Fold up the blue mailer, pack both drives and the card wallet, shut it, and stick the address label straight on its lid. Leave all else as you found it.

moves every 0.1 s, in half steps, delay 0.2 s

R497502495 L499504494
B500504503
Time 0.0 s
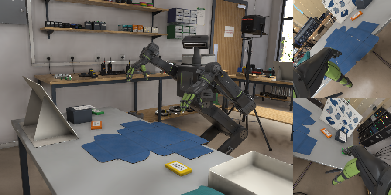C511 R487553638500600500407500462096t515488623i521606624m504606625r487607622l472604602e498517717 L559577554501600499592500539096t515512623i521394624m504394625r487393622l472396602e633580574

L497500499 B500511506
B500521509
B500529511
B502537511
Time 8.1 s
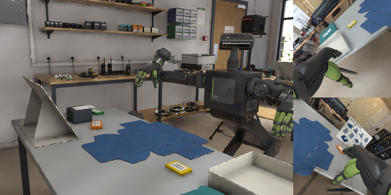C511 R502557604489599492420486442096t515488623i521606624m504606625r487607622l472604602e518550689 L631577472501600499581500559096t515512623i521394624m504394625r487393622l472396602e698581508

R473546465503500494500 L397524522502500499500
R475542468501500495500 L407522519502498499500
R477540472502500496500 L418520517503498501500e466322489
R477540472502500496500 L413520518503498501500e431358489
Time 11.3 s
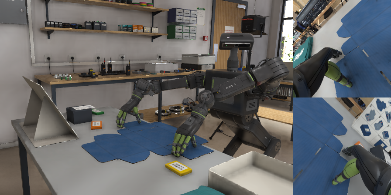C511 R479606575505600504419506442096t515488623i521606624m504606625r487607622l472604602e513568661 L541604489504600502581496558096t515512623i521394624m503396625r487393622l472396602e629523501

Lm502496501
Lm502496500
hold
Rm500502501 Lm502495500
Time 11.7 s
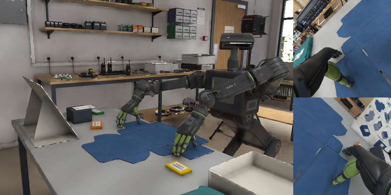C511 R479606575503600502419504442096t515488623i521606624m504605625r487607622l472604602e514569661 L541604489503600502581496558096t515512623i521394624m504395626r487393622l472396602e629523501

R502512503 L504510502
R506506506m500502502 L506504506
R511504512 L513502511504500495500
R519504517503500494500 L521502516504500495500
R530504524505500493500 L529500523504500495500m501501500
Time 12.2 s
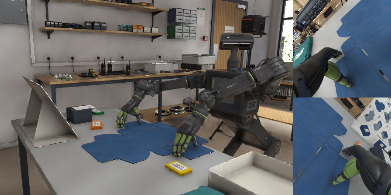C511 R480606575504600503419504442096t515488623i521606624m504609625r487607622l472604602e514569662 L542604490504600503581495559096t515512623i521394624m504391625r487393622l472396602e630523501

R540502530505500493500m500493501e500494521 L539500528504502495500m501505501
R548502535507500492500m500491501e502494527 L546498531505502493500m500507501
R551502537507502492500m500490501e503496529 L549498534507500492500m500507501
R548502535507502492500m500491501 L547500533507500492500m499507501
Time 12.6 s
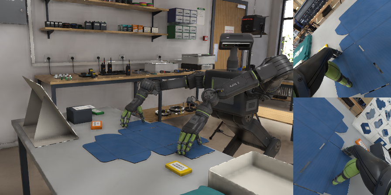C511 R486606580506600504419507442096t515488623i521607624m504612625r487607622l472604602e514568667 L548603495506600504581492558096t515512623i521393624m505388625r487393622l472396602e634521500

R540502530507500492500m500492502 L539500528m499507501
R525488520m500492502 L525486516504500495500
R508464507 L506462503m499506501
R499460498 L497458499m499502501
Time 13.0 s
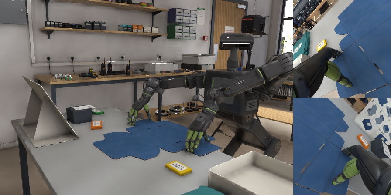C511 R495605586509599507419512442096t515488623i521606624m504607625r487607622l472604602e514567672 L557602501510599507581488557096t515512623i521394624m505393625r487393622l472396602e640518500

R499478498m500503499 L500478500m500498500
Rm500505499 Lm500497500
Rm500505499 L500498500m500497499
R503496501
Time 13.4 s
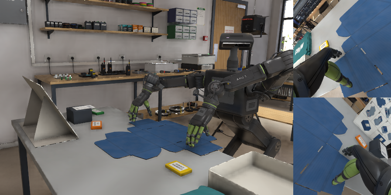C511 R495599586511599508419514443096t515488623i521606624m504603626r487607622l472604602e514565671 L557597501511599508581486557096t515512623i521394624m504396626r487393622l472396602e642516501

hold
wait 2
R503496501 L504496502
hold
hold
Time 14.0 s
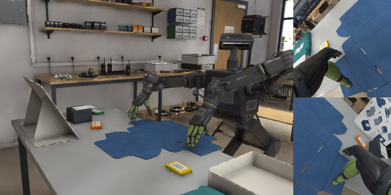C511 R496599586511599508419514443096t515488623i521606624m504606625r487607622l472604602e514565671 L557597501511599508581486557096t515512623i521394624m504393625r487393622l472396602e642516501

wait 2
R501492502e500490500 L503492501e501498497
R501480502e500480500 L503480501e501486497
R501468502e500470500 L501468502e497472499
R503460501e499462498 L501458502e497462499
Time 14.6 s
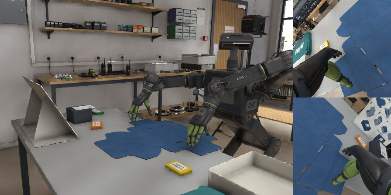C511 R496598586511599508419514443096t515488623i521606624m504606625r487607622l472604602e514564671 L557596501511599508581486557096t515512623i521394624m504393625r487393622l472396602e642516501

R501450502e499456498 L500450500e498456501
R501444502e498454497 L500446500e501454502
R501450502e498456497 L501450502e500458500
R503456501e499458498 L501456502e497460499
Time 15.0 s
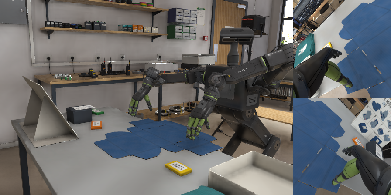C511 R496590586511599508419514443096t515488623i521606624m504606625r487607622l472604602e514556671 L557587501511599508581486557096t515512623i521394624m504393625r487393622l472396602e643508501

R503460501e499460498 L503460501e497460499
R500458500e499460498 L503458501e498458501
R501456502e499460498 L503456501e498460501
R503458501e499460498 L501458502e497462499
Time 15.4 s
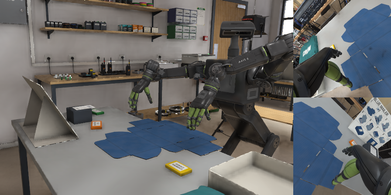C511 R496580586511599508419514443096t515488623i521606624m504606625r487607622l472604602e514546671 L557577501511599508581486557096t515512623i521394624m504393625r487393622l472396602e643498501

R503460501e499460498 L501458502e497462499
R501460502e499462498 L501460502e497462499
R501458502e500462500 L503460501e497462499
R501458502e499460498 L503458501e497460499
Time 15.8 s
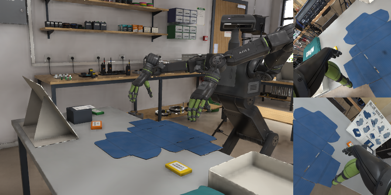C511 R496571586511599508419514443096t515488623i521606624m504606625r487607622l472604602e514537671 L557568501511599508581486557096t515512623i521394624m504393625r487393622l472396602e643489501

R503456501e499458498 L503456501e498458501
R503458501e499460498 L501458502e497460499
R501460502e500460500 L501458502e496462500
R501464502e500462500 L501462502e496464500
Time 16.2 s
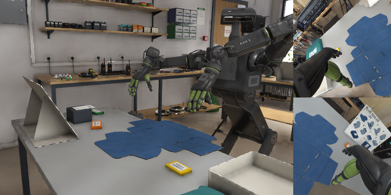C511 R496562586511599508419514443096t515488623i521606624m504606625r487607622l472604602e514528671 L557559501511599508581486557096t515512623i521394624m504393625r487393622l472396602e643480501

R501472502e500468500 L503472501e495468499
R503484501e502482499 L503484501e496480498
R503494501
hold
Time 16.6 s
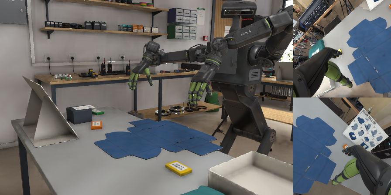C511 R495554586511599508419514443096t515488623i521606624m504606625r487607622l472604602e514520672 L557552501511599508581486557096t515512623i521394624m504393625r487393622l472396602e643472501

hold
hold
hold
hold
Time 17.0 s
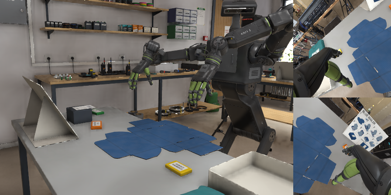C511 R496554586511599508419514443096t515488623i521606624m504606625r487607622l472604602e514520672 L557552500511599508581486557096t515512623i521394624m504393625r487393622l472396602e643471500

L507496496
L515490487497498499500
L526484476496494500500
L536480466494492501500
L545476458494492501500e544492500
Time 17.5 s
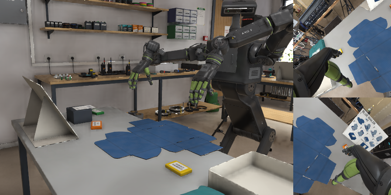C511 R495554586511599508419514443096t515488623i521606624m504606625r487607622l472604602e514520672 L558551499511599508580486558096t515512623i521394624m504393625r487393622l472396602e644471500

L554474453496490500500e552490502
L563474450496488500500e562496504
L572474452497488502500e569502504
L576476456497488502500e576508505
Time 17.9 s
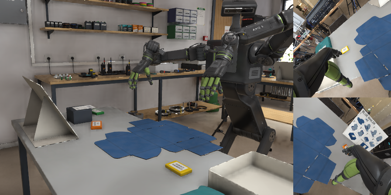C511 R496554586511599508419514443096t515488623i521606624m504606625r487607622l472604602e514520672 L567546490510599504576490564096t515512623i521394624m504393625r487393622l472396602e654470500

L579482461499486503500e579516505
L580490470502488503500e580526507
L576496480503490505500e580536507
L569506492506494506500e576548507
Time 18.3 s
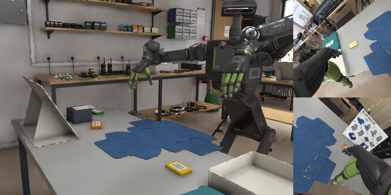C511 R496554586511599508419514443096t515488623i521606624m504606625r487607622l472604602e514520672 L583542479507600504570492571096t515512623i521394624m504393625r487393622l472396602e672472501

L559514506508496507500e569554509
L547520517511500507500e560564507
L532526523511502507500
L518536524509502508500
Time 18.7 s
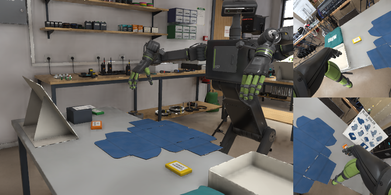C511 R496554586511599508419514443096t515488623i521606624m504606625r487607622l472604602e514520671 L598543477502600508566493574096t515512623i521394624m504393625r487393622l472396602e689483503

L508544518506502506500
Re500498500 L495548519503502505500e506584494
L480546525501504506500e492590491
L464542534500508507500e476592491
